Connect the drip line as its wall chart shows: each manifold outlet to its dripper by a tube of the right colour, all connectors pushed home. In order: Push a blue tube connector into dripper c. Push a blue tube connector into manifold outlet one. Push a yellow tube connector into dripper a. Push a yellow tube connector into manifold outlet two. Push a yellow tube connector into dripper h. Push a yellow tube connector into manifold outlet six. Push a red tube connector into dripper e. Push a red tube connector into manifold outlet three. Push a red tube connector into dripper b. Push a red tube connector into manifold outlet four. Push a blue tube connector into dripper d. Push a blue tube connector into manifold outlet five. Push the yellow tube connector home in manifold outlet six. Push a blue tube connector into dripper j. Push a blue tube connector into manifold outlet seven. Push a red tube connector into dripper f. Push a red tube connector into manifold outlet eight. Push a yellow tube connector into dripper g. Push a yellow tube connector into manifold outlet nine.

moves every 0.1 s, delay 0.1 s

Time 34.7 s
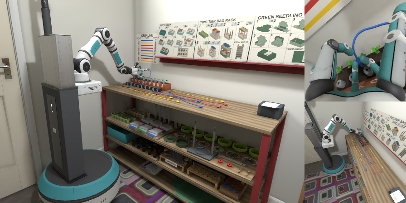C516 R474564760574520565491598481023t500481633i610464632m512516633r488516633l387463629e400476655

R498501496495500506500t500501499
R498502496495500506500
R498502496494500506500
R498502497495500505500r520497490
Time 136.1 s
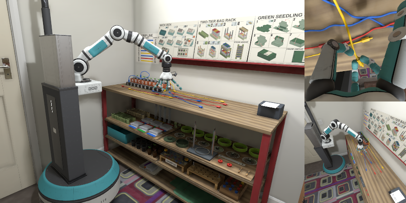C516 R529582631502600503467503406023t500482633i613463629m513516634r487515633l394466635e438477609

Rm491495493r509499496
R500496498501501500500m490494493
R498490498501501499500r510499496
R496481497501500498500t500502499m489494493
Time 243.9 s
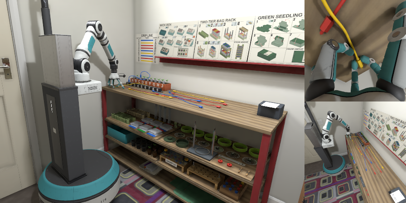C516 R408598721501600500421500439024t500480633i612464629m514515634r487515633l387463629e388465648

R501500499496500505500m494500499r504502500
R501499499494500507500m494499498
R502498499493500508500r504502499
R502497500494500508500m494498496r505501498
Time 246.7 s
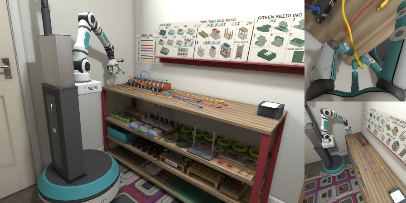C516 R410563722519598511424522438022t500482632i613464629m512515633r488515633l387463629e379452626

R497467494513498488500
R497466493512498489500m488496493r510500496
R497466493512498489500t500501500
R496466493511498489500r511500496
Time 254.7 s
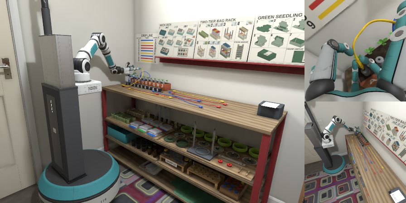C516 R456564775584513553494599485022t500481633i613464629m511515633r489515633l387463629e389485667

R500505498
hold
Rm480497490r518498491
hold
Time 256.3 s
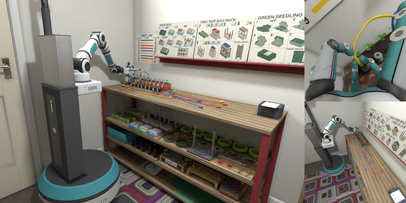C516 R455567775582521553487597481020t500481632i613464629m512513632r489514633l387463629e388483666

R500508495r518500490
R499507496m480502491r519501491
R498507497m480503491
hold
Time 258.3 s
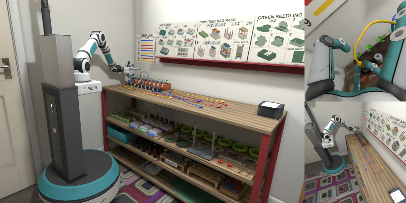C516 R455565774582522552486597481050t500468633i613464629m511533631r487530631l387463629e388482665

Rm497499501r503502501
Rm498498500r502501501
Rm499498500
Rm500498500r501501501
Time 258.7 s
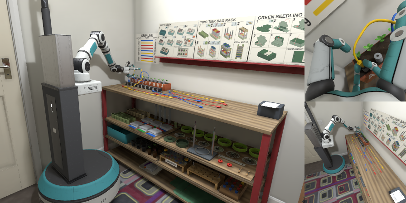C516 R454565774582522552486597481048t500468633i613464629m512530632r487529632l387463629e388482665

Rm500498500r501500501
Rm500498500r500500501
Rm501498500r499499500
Rm502498500
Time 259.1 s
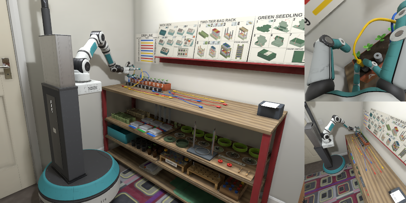C516 R454565774582523552486597481047t500468633i613464629m514528632r485528633l387463629e388482665

Rm502498500r500500499
Rm503498500
Rm503498500r499500500
hold
Rm502499500r497498500
R500500498500501501500m501500500r497498500
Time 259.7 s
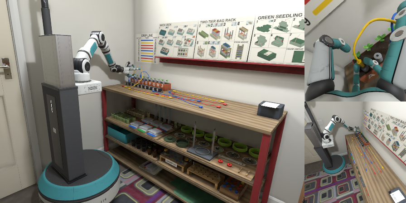C516 R455565774582522552486597481047t500468633i613464629m517525633r485528633l387463629e388482665

R501498498499501504500r498498500
R501496499498501507500m500501500r499499500
R503494498496501511500
R504494498494501515500
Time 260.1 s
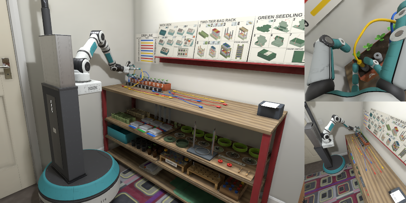C516 R455564774581530550478595479047t500468633i613464629m518525633r482526633l387463629e388479663

R504492499494501516500
R503493499494501516500m499499500r501499500
R501495499496501511500t500504500m497496500r503496500
R500497499498501506500t500507500r503496500
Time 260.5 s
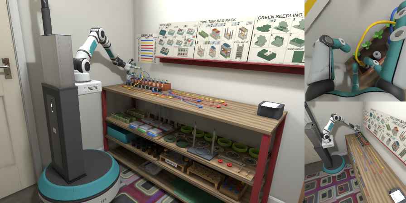C516 R456562774572551546457586472046t500468633i613464629m518525633r482525633l387463629e389475659

Rt500509500m497496500r503496500
Rt500506500m497496500r503496500
R501501497t500502499i500500501m499498499r501498499
Rt500504497i498500502m497496497r503496497l504501503
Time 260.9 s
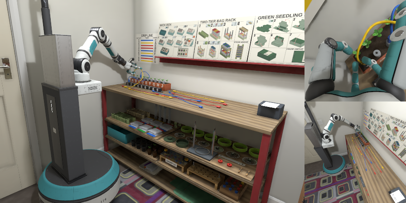C516 R456562774571554545454584471032t500477633i613464629m514520633r486520633l387463629e390475659

R500502497t500502500i500500501m499498500r501498500l500499500
R499504498t500503501m497496501r503496501l499500499
R499506498t500503501
R499507498t500504500m497496500r503496500
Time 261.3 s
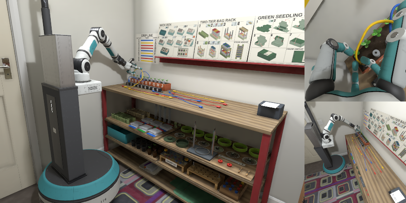C516 R456563774571554545454584471026t500480632i613463629m513517632r487518632l388463629e390475659

R499507497t500504500m497496500r503496500
R499507497t500501499m499498499r501498499
R499507498t500506496i499500501m496495496r504495496l504501503
R499508498t500511492i496501504m493492493r507493493l506502505
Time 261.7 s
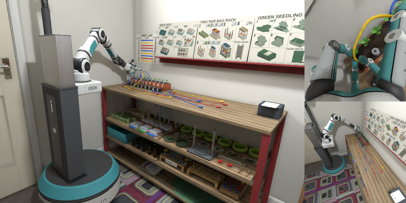C516 R455565774571554545454584472016t500484632i611464631m510512632r490512632l387464629e390476660

R499509498t500509494i493502506m493494495l506502505
R499509498t500504498i493502506m494498498r505498498l506502505
R499510498t500499502i493502505m497502501r503502501l506502505
R500512498t500498503i494502504m497504502r503503502l506502504
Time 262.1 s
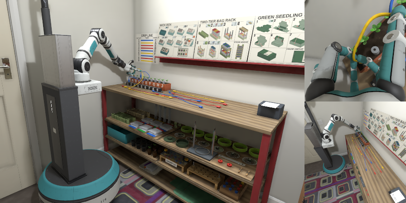C516 R454567774571554545454584472004t500491627i605466636m509504627r491505627l395466635e390477661

R500512498i496502503m497505503r503504503l506502504
R501512498t500499501i494502504r503506504l507502504
R501511498t500499501i496501503m497508505r502507505
Rt500499502i499500500m498509506r502508506
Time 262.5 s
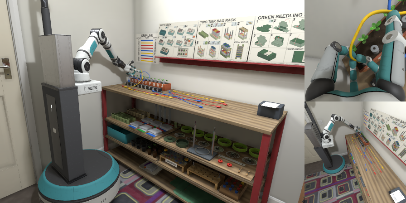C516 R454569774571554545454584472004t500489630i599467640m510501625r491502626l402469640e390478662

Rt500499502i503499498r502509506l498499499
Rt500497502i514496488m502509507r497509507l484495489
Ri517496486m502510508r498510507
Ri515496487m502512509r498512508l489496491
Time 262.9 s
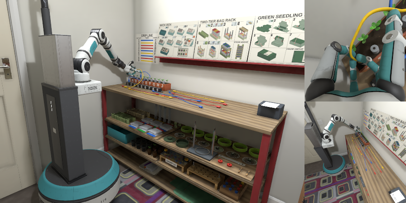C516 R454569774571554545454584472008t500487632i607465634m511502628r489503628l394466635e390478662

Ri505499496m501513508r500511506
Ri498500502m499512506r503508503l498499498
Rm496509502r506506501
Rm493507501r507504500
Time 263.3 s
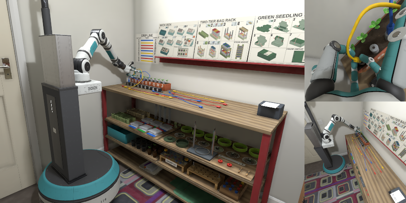C516 R454571774571554545454584471019t500486633i614463628m513514636r487514635l387463629e390478662

Rm492505499r507503499
Rt500497500m494505498r506504498
R500500498t500494500m496507497r504507497
R500497498t500491500m498510497r502510496
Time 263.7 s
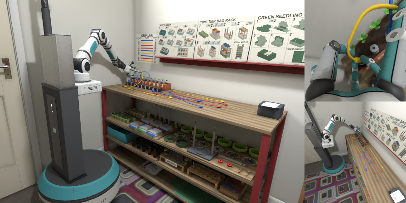C516 R455570774571554545454584471024t500483633i613463629m512518635r487517635l387463629e390478662

R499495497t500489500m501512496r499512496
R498494497t500491500m502511497r498511496
R499494497m502508497
R500495498m503504499r498501500
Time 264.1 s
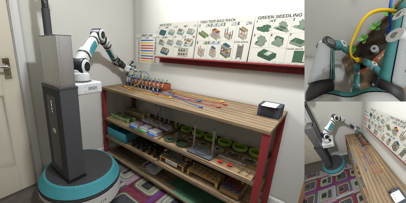C516 R454568774571554545454584471047t500472632i613463629m514530631r486530631l387463629e389477661

R500496498m503500500r498495502
R499496497m503498501r498494502
R496496495m502496501r499495501
R493496493m501496501
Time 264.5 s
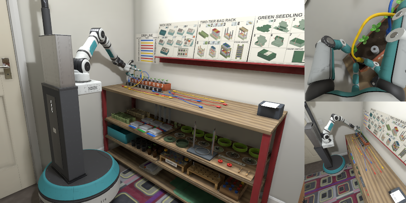C516 R453566773571554545454584471046t500471633i613463629m517529632r483525633l387463629e389476660

R489494489m500496501
R484492485m500496500
R478490478
R475487472m499498500
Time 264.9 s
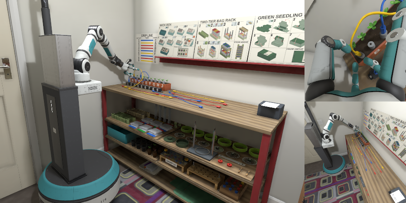C516 R446563767571554545454584471043t500471633i613463629m518524632r483524633l387463629e385470655

R472485467
R471485465500500501500
R472484464500501504500
R474483463500502509500
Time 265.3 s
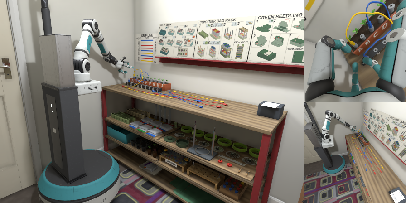C516 R433556753570555545452583472042t500471633i613463629m517523632r483524633l387463629e379459642

R478485462500504515500
R483489459500506521500
R486495455499507525500
R487500451498509526500t500503500m499498500r501498500
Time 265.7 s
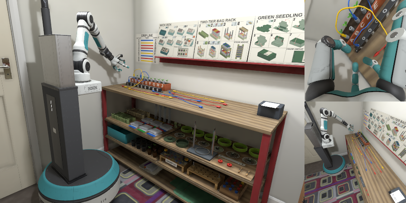C516 R424552736555573541429567477042t500471633i613463629m517523632r483524633l387463629e377451623

R488505449497512526500t500506500m497496500r503496500
R488508451494513525500r503496500
R490511455491513524500t500505500m497496500r503496500
R492513460490513524500t500504500m497496500r503496500
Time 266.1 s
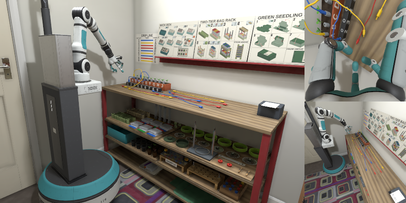C516 R418556715532591528407536489031t500477633i613463629m514519632r486520633l387463629e376448610

R495514466489512524500t500504500m497496500r503496500
R496515471488511525500t500504500m497496500r503496500
R497515477489510525500t500504500m497496500r503496500
R499515482491510525500t500504500m497496500r503496500
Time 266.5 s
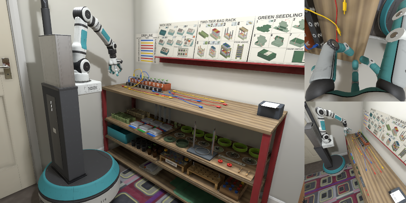C516 R414562702500599510400500503020t500482633i613463629m511515633r489515633l387463629e380448612

R501516486492509524500t500505500m497496500r503495500
R501514490493508522500t500505500m497496500r503495500
R501510494496505517500t500505500m497496500r503495500
R501507496498503511500t500505500m497496500r504495499
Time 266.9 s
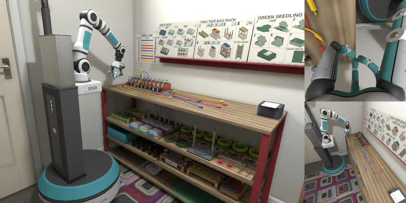C516 R413567698470595503406469516008t500488633i613463629m507510633r493509633l387463629e388452621

Rt500505500m497496500r504495499
Rt500505500m496495500r505495501
R500500499t500504500m495495501r504495501
Rt500503498i499501501m496497497r504497497
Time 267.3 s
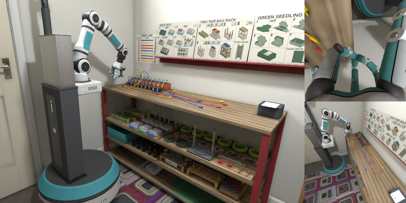C516 R413568698466594503408466517000t500493634i613463629m507506636r494505636l387463629e390452622

Rt500504497i496502504r504497496l504502504
Ri495502504m496498495r505497496l505502505
R501501499i495502504l505502504
Rt500503498i496501503l503501503
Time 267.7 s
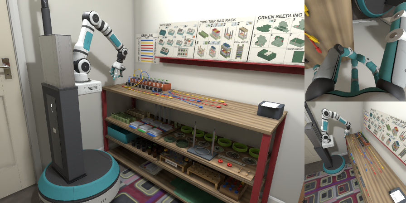C516 R413568698466594503408466517000t500494633i608465634m507506634r494505635l392465633e390452623

Ri494502504l502500502
R500501498m496497497r504497497l504501503
Rl501500501
hold
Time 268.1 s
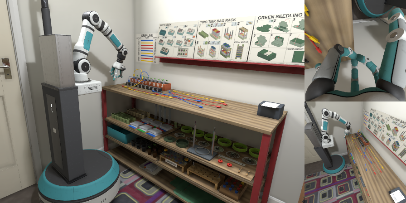C516 R413568698466594503408466517000t500494633i602467637m507506634r494505635l397466638e390452623

R503504500m497497497
R507509501
R513517503
R518524504
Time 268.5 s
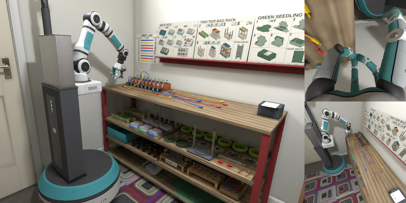C516 R416572699466594503408466517000t500494633i602467637m507505634r494505635l394465635e392454626

R521529505500499501500t500502498r503497497
R521530506
R516528504
R510525502
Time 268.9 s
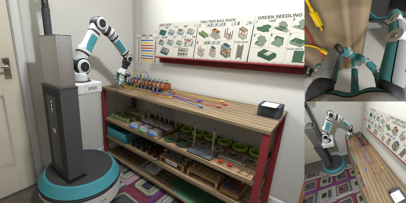C516 R424585701465593502408465516000t500494633i602467637m507505634r494505635l394465635e401461635

R505520501
R502515499
R501509498
R500505498
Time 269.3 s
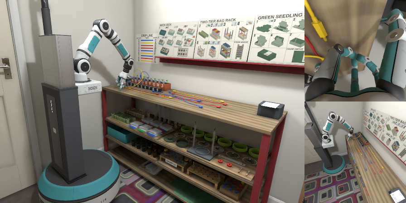C516 R426591702465594503408465516000t500494633i602467637m507505634r494505635l394465635e404464638

hold
hold
R499500498
R498501496t500502498m497498497r503498498
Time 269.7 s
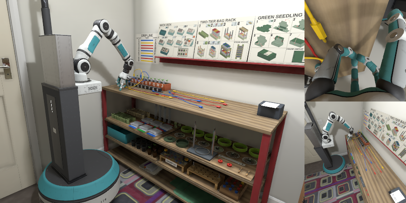C516 R426592702465594503408465516000t500494633i602467637m507505634r494505635l394465635e404464638

R496501493
R495501492
R494502490t500508494m494494493r507493493
R492503489t500513488i498501502m490489488r510489488l501500501
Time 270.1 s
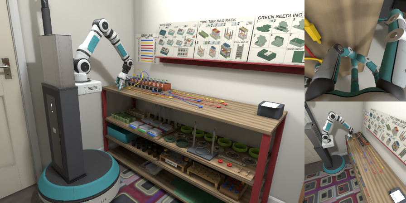C516 R423592699465594503408465516000t500494633i602467637m507505633r494504635l393465635e403462636

R491503487t500516486i496501503m489487486r512487485l503501503
R490502486i494502504m489488487r512487486l505502504
R491499486i493502504m488489487l506502504
R492495489500500499500i493502504
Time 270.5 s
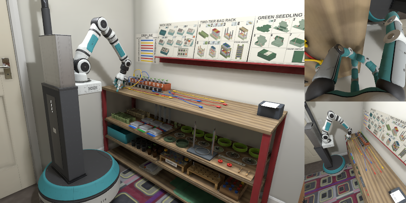C516 R419592694465594503408465516000t500495633i596469641m506504633r495504634l397467638e400460633

R496486497500499496500i494502503l503501502
R501477507500499492500m489489487l498499498
R506469520501498487500t500506492i503499498m494496492r506494492
R508466530502498483500t500491497i513496492m503509497r495509500l489496492
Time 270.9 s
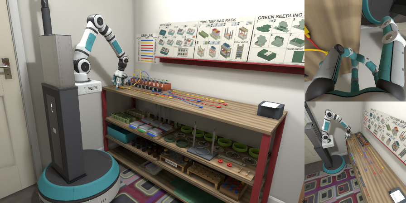C516 R420583697477597503404477515000t500495632i591470644m506504633r495504634l403468642e393455628

R509468537501499482500t500481500i518494489m509517500r489519502l484495487
R510473538499499484500i516495489m508515501r492515500
R509483530497500489500t500486502i510497492m508512502r493511499
R506491519497501493500m504506501l496499496
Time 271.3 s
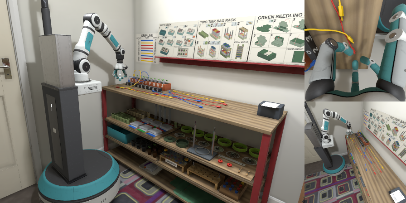C516 R424572713500600501401499514033t500476632i611464631m514520632r486520633l390464632e389455631

R503497508498500496500l496499496
Ri503499497
R500501499500500500500
hold
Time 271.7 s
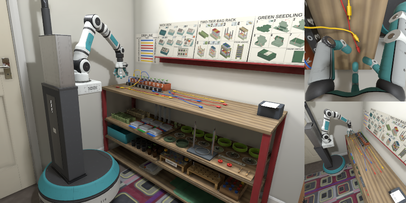C516 R425571715503600499401503514039t500472632i611464631m516522633r484522633l390464632e389456633

R500501497
R496503492500500502500
R491506486500501505500
R483511477499502508500
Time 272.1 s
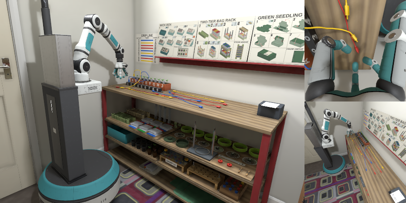C516 R423572712500600499401500514040t500472632i612464630m516523633r484522633l390464631e389456632

R477515469499503510500
R473518463499503512500
R472519462499503513500
R475519466499503512500
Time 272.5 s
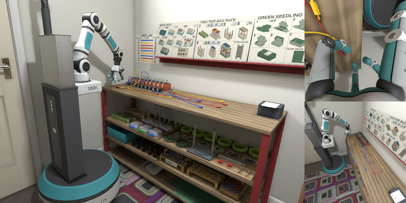C516 R411579698483598498403483519040t500472632i612464630m516523633r484522633l390464631e388453626

R480519473499502510500
R487519482499501506500
R494518490499501503500
R498517496
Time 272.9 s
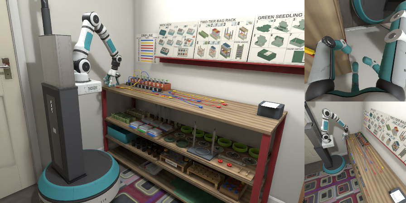C516 R404587691473596497406474521040t500472632i612464630m516523633r484522633l390464631e389454627

R500517498
R500513499
R501509499
R503504501
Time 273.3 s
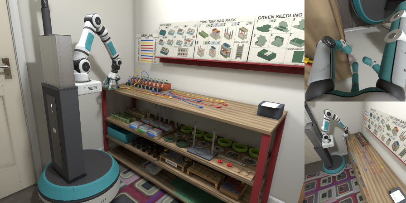C516 R404592690473596497406474522040t500472632i612464630m516523633r484522633l390464631e391455630

R506502504l496498496
R510501507
R513500509l497499497
R513497508l500500499
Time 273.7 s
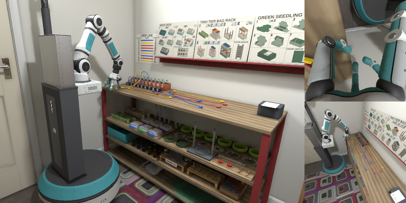C516 R408593694473596497406474522040t500472632i612464630m516523633r484522633l386463628e393457633

R512494507l501500501
R509487507502498498500
R508479508503496495500
R511470515505492491500
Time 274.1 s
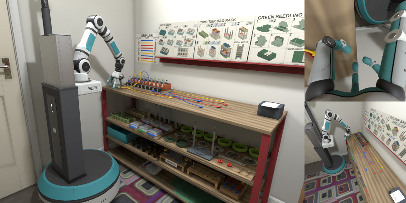C516 R412587697476597498404477518040t500472632i612464630m516523633r484522633l387463629e392456631

R517466522506489488500
R521468528505487487500
R523473530502488488500
R519482524500490491500
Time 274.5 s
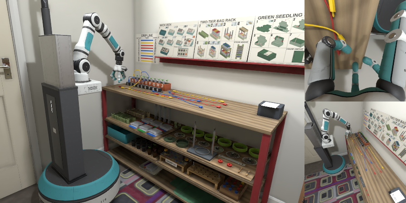C516 R422574709494600502400494500040t500472632i612464630m516523633r484522633l387463629e389455630

R512491516499493494500
R506497507
hold
hold
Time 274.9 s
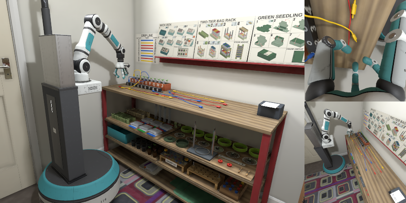C516 R425571714499600500400499494040t500472632i612464630m516523633r484522633l387463629e390456632

hold
R502505498500503499500
R504511497500507497500
R506520496501512496500
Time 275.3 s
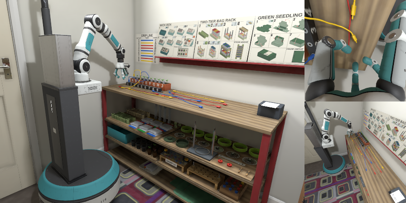C516 R426573713501600500400501499040t500472632i612464630m516523633r484522633l387463629e390456633

R508527495501516495500
R510529495501518494500
R509528495501518494500
R507522496501514495500
